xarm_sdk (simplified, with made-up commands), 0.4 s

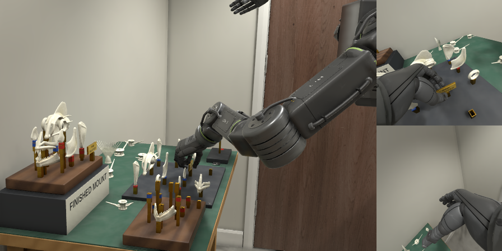R 427 -405 497, 72 46 -52, 47 -88 -11, 81, tips 13 -10 103, 18 89 104, 3 90 105, -11 90 102, -24 88 86. L 510 -32 39, 0 -41 -91, -100 1 0, 12, tips 13 -26 104, 20 -51 105, 5 -51 105, -8 -34 56, -18 -33 50. Base. Camera 306 1133 424, 17 -96 -22, -98 -19 3
right.set_servo_cartesian([426.5, -405.2, 497.1, -167.6, -57.5, 17.8])
right.set_gripper_position(850)
right.move_thumb(12.5, -10.4, 103.3)
right.move_index(17.8, 89.0, 104.3)
right.move_middle(3.3, 89.6, 105.3)
right.move_ring(-10.6, 89.9, 102.2)
right.move_little(-23.6, 87.9, 85.8)
left.set_servo_cartesian([509.7, -32.5, 39.2, 179.9, -24.2, -90.2])
left.set_gripper_position(130)
left.move_thumb(12.9, -25.8, 104.5)
left.move_index(20.1, -50.7, 105.3)
left.move_middle(5.4, -50.7, 105.4)
left.move_ring(-8.3, -33.8, 55.7)
left.move_little(-17.9, -32.7, 50.1)
base.move(0.0, 0.0, 0.0)

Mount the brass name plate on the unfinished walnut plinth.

right.set_servo_cartesian([426.6, -405.3, 497.1, -167.8, -57.5, 17.9])
left.set_gripper_position(0)
left.move_thumb(13.0, -32.5, 104.3)
left.move_index(20.2, -42.2, 105.4)
left.move_middle(5.4, -42.4, 105.3)
left.move_ring(-8.3, -33.8, 56.4)
left.move_little(-17.9, -32.7, 50.2)
